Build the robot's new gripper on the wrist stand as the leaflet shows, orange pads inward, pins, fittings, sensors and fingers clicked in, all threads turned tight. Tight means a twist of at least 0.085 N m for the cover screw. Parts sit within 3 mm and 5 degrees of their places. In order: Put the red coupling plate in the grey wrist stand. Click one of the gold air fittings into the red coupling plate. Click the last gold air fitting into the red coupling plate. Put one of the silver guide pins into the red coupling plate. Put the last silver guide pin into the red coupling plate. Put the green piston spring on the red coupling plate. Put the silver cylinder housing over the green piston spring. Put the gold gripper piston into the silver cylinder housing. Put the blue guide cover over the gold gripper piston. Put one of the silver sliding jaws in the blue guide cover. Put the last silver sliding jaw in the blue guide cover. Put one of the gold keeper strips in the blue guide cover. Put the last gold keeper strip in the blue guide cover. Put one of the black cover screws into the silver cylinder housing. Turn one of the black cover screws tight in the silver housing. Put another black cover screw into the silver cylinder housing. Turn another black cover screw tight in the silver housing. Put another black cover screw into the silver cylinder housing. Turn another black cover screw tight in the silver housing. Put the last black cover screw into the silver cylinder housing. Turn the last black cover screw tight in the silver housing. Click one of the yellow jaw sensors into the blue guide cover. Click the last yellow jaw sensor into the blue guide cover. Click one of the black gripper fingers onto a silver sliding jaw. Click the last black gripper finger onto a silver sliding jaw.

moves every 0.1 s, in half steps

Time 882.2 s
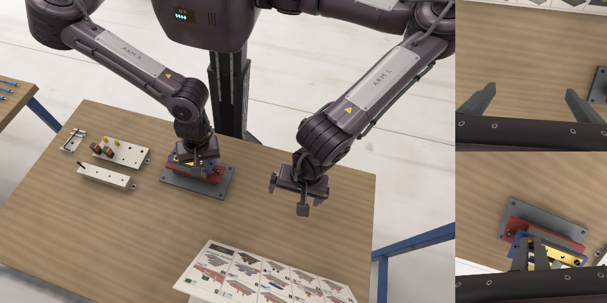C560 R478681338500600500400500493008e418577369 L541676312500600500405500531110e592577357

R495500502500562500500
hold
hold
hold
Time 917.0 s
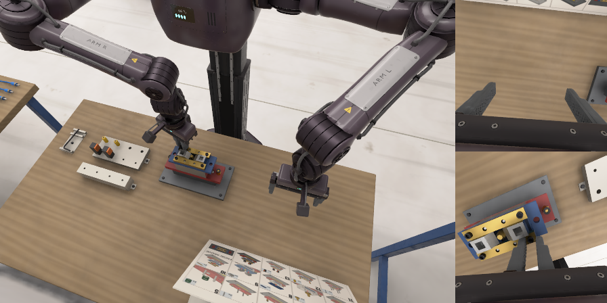C560 R461681358500600500419500558015e397581375 L541676312500600500405500531110e592577357

R499500502500492500500
R497500503500454500500
R494498504500414500500e507474498
R494498504501396498500
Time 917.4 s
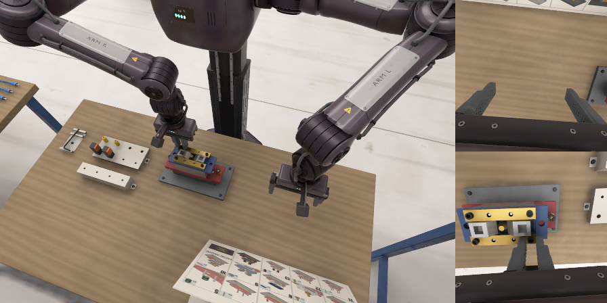C560 R460681358499600500401499517015e397579375 L541676312500600500405500531110e592577357

R494498504501394498500
R492498503500394500500e511468500
R493498502500400500485
R496500500500438500500
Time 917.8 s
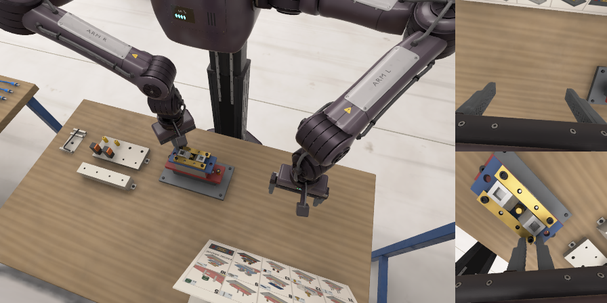C560 R459681358500600500417500445015e399572375 L541676312500600500405500531110e592577357

hold
hold
hold
hold
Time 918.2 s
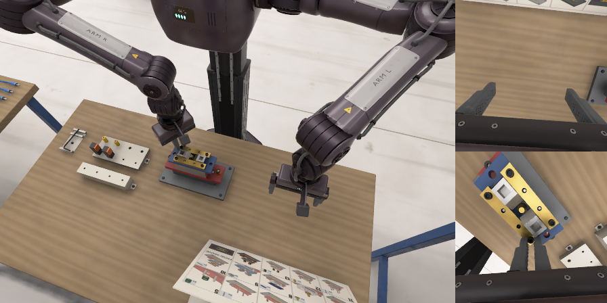C560 R459681358500600500418500442009e400571375 L541676312500600500405500531110e592577357

R499498504500506500500
R500498504498544499500
R504498506498586499500
R505498504500604500500e494528498
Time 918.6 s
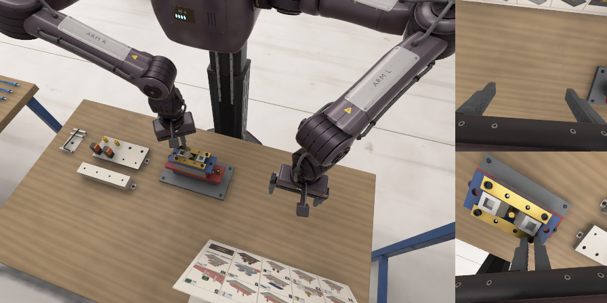C560 R460681358500600500401500483009e398575375 L541676312500600500405500531110e592577357

R505498504500608500500
R506498502498608499500
R504498501498598499510
R502498501500560500506
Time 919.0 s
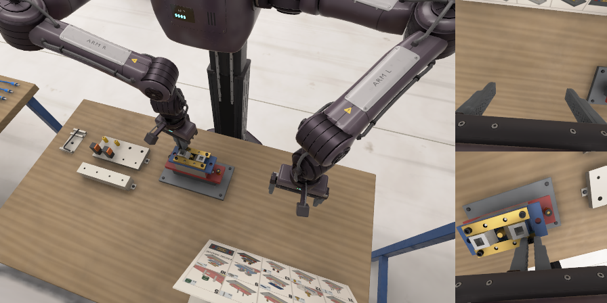C560 R461681358500600500416500555009e397581375 L541676312500600500405500531110e592577357

R501498503500520500500
hold
hold
hold
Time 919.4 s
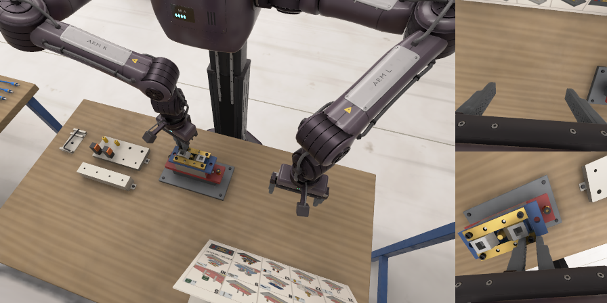C560 R461681358500600500418500558015e397582375 L541676312500600500405500531110e592577357

R497498503500492500500
R494498504500454500500e507482498
R494500504501414498500
R494500504501396498500
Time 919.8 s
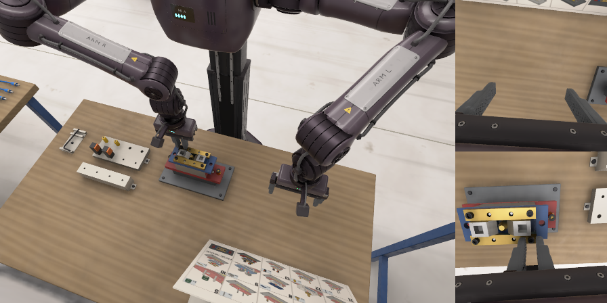C560 R461681358500600500401500517015e397579375 L541676312500600500405500531110e592577357

R492498503500394500500
R493498502500394500500e513466499
R494498500500400500485
R496498500500438500500
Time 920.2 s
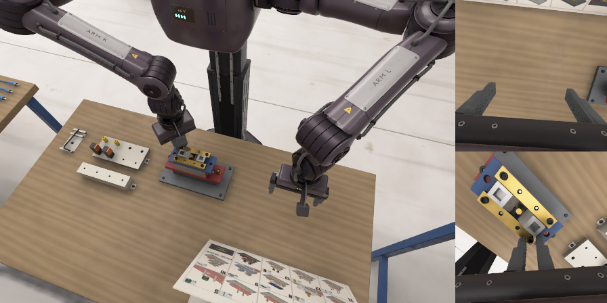C560 R459681358500600500417500445015e399572375 L541676312500600500405500531110e592577357

hold
hold
R499500504498508499500
R500500504498546499500
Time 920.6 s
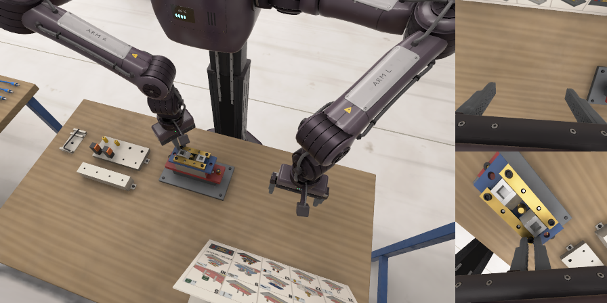C560 R459681358500600500415500448009e399571375 L541676312500600500405500531110e592577357

R502500505500586500500
R505500504500604500500
R505500504500606500500e492528499
R506500502500606500500
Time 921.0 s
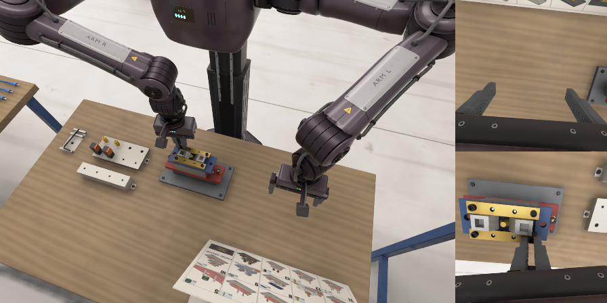C560 R460681358500600500401500513009e397578375 L541676312500600500405500531110e592577357

R506498502500600500510
R503498503500562500506
R501498503
R500498504498502499500
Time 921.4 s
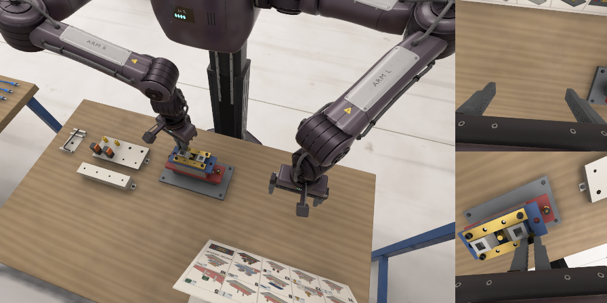C560 R461681358499600500418499558009e397582375 L541676312500600500405500531110e592577357

hold
hold
R497500501500492500500
R495500502502454501500e505484498
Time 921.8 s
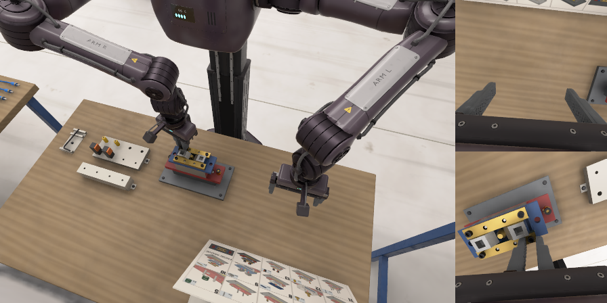C560 R461681358500600500414500552015e396582375 L541676312500600500405500531110e592577357

R494500504502414501500
R494498504500396500500
R494498504501394498500e511468500
R493498502501394498500
